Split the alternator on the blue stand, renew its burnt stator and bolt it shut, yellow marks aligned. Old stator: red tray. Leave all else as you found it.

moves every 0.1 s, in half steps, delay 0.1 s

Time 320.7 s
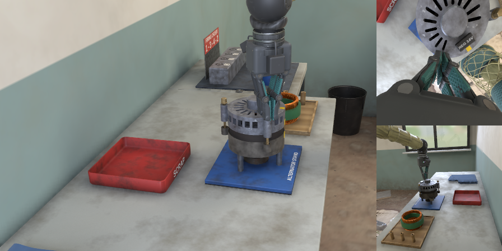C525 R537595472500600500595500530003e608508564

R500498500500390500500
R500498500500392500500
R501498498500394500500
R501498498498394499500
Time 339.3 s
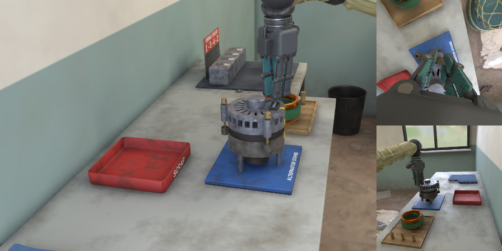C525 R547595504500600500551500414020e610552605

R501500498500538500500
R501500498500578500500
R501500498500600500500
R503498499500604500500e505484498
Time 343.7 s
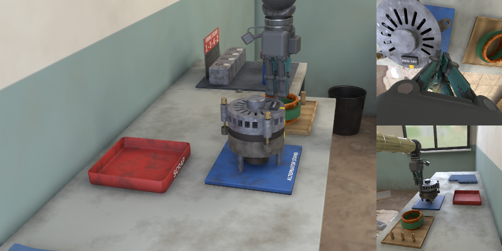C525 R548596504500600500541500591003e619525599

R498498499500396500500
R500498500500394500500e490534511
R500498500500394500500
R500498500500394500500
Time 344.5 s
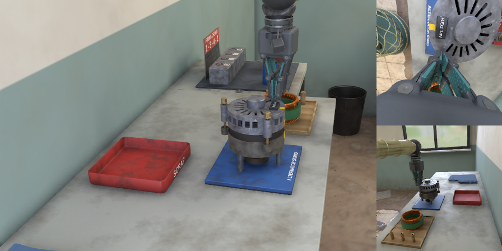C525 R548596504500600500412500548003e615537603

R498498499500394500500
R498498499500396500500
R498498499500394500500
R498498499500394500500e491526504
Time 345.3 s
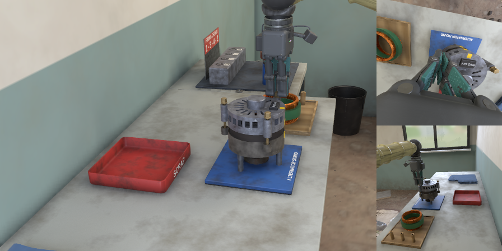C525 R548596504500600500464500407003e612547605

R498498499500396500500
R498498499500414500500
R499498497501436503500
R498498499502462501500
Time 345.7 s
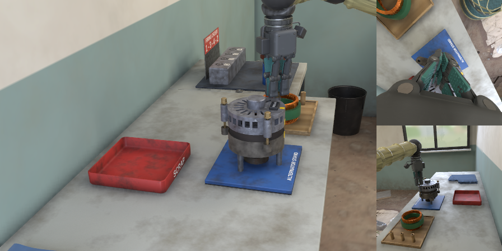C525 R548595504500600500529500404003e611551605

hold
hold
R498498499499502502514
hold
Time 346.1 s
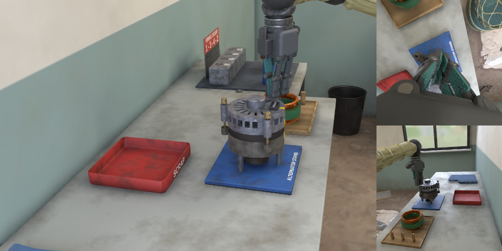C525 R548595504500600500551500414003e610552605

hold
hold
R501500498500504500500
R503500499500540500500
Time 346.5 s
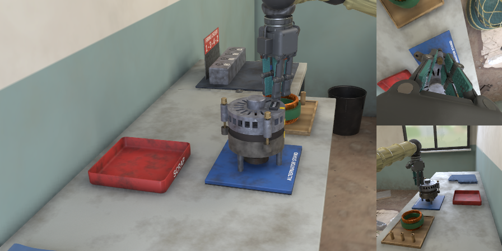C525 R547595504500600500550500414020e610552605

R501500498501582498500e502486496
R501498498500600500500
R501498498500604500500
R503498499500604500500e505484498
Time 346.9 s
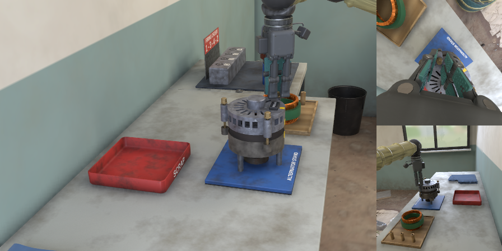C525 R547595504500600500512500401020e611549605

R500498500500606500500
R498500499500606500500
R500500500500606500500
R501498498500606500500
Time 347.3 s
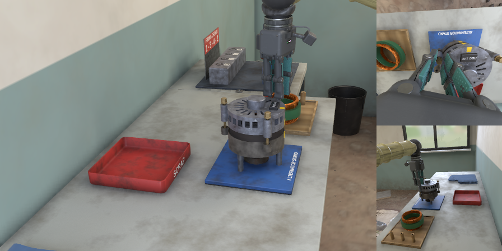C525 R547595504500600500430500428020e612545604

R500498500500606500500e507482499
R500498500499604502500
R500502500499604502500
R501500498500604500500
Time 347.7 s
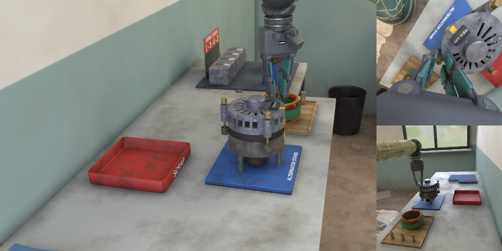C525 R547595504500600500400500500020e614540603

R501498498500606500500e507478495
R501498498500606500500
R500500500500606500500
R500500500500606500500
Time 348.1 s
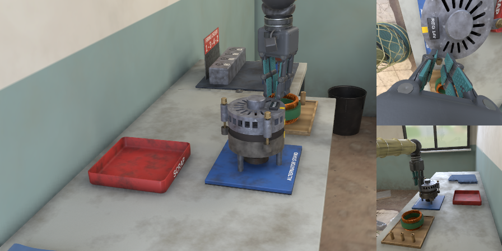C525 R547595504500600500430500572020e616535602

R501498498500604500500e510476494
R501498498499604502500
R500500500500606500500
R500498500500604500500
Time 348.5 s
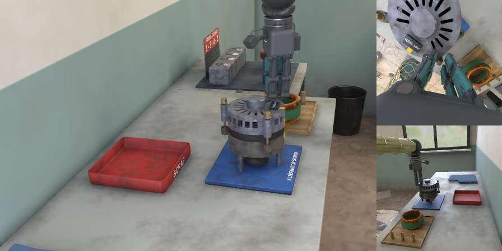C525 R547595504500600500502500600020e618529600

R501498498500604500500e511470488
R503500499500606500500
R500500500500606500500
R500498500500604500500e511466483
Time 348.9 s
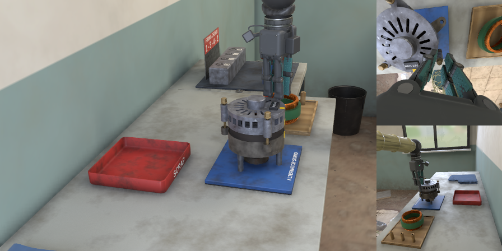C525 R548595504500600500566500575020e621521598

R501498498502592501500
R500500500500570500500
R500500500500542500500
R500498500500516500500
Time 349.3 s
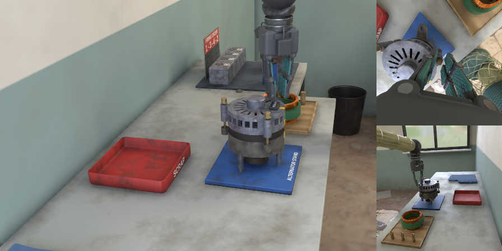C525 R548595504500600500600500508020e623514594

hold
hold
R501500498500500500480
hold
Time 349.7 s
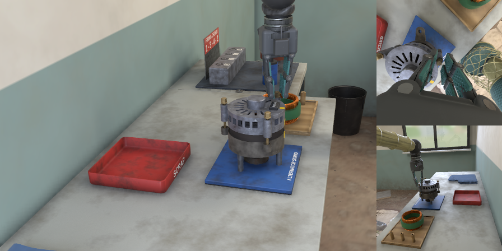C525 R547595504500600500600500500020e624514594

hold
hold
R500500500500486500500
R500500500500446500500
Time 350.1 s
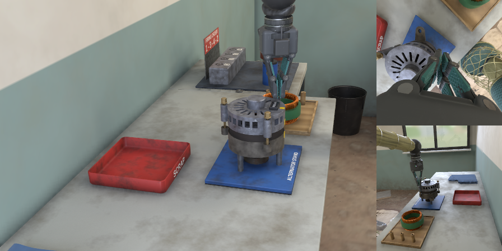C525 R548595504500600500600500502003e624514594

R500498500500412500500e488536519
R500498500500398500500
R500498500500394500500
R500498500500394500500
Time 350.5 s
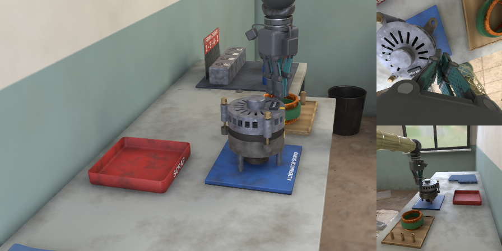C525 R548595504500600500578500562003e621520597

R500498500500396500500e487538516
R500498500500396500500
R500498500500394500500
R500498500500394500500
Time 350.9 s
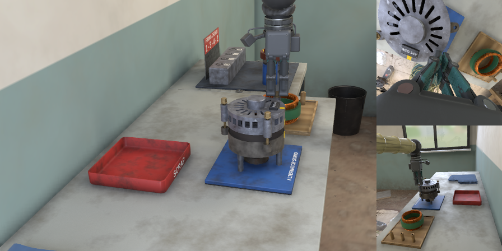C525 R548595504500600500511500599003e619527600

R498498499500394500500
R500498500500396500500
R500498500500396500500e490532511
R500498500500394500500
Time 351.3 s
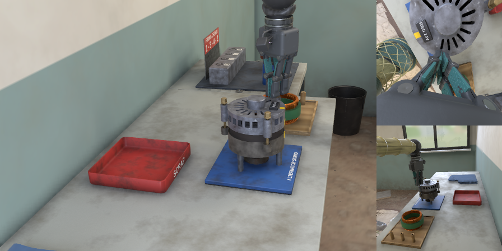C525 R548595504500600500436500577003e617533602

R498498499500394500500
R498498499500396500500
R498498499500396500500
R498498499500394500500e490528506
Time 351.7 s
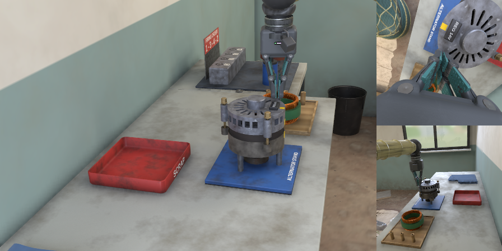C525 R548595504500600500400500508003e615539603

R498498499500394500500
R498498499500394500500
R498498499500396500500
R498498499500396500500
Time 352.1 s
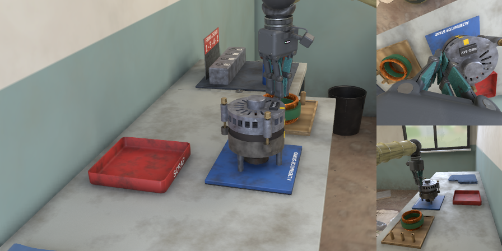C525 R548595504500600500419500442003e613544604

R498498499500396500500e492524503
R498498499500394500500
R498498499500394500500
R498498499499398502500
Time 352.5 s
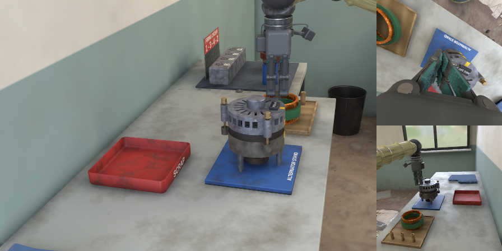C525 R548595504500600500494500400003e611549605

R498498499499414502500
R498498499500436500500
R498498499502466501500e496510500
hold
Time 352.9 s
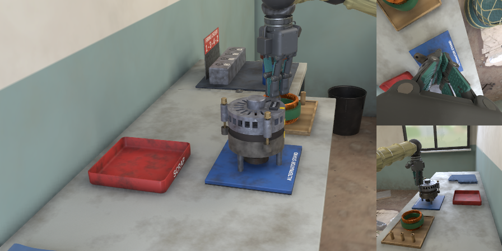C525 R548595504500600500549500413003e610552605

hold
R498498499500502500514
hold
hold
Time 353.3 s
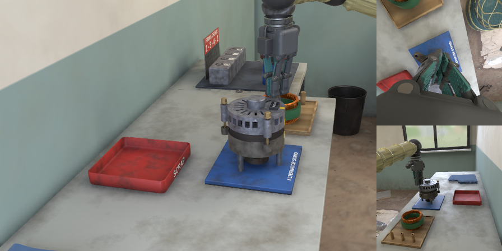C525 R547595504500600500551500414011e610553605

hold
R502500496499508502500
R501500498500544500500
R500500500500584500500
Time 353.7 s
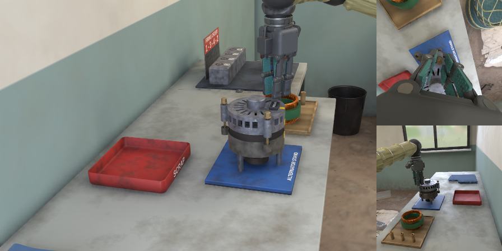C525 R547595504500600500545500410020e610552605

R501498498500602500500
R503498499500604500500e505482498
R501500498500604500500
R500500500500606500500
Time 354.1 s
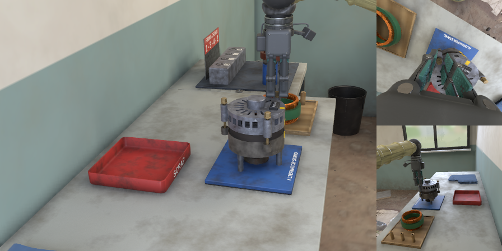C525 R548595504500600500471500404020e611548605

R500498500500606500500
R501498498500606500500e505484498
R501500498500604500500
R500500500500606500500
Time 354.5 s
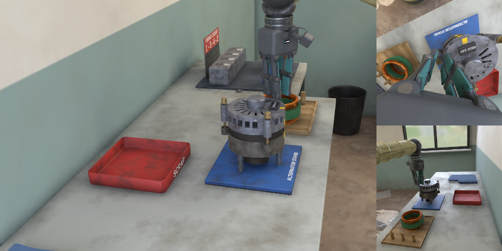C525 R548595504500600500411500454020e613544604

R500498500500606500500
R501498498499606502500
R500500500500604500500e508482497
R500500500500604500500
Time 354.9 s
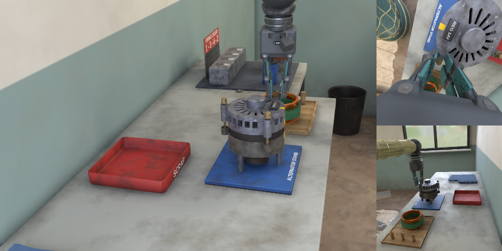C525 R548595504500600500405500532020e615538603

R500500500500604500500
R501498498500606500500
R501498498500606500500e510476494
R500500500500604500500
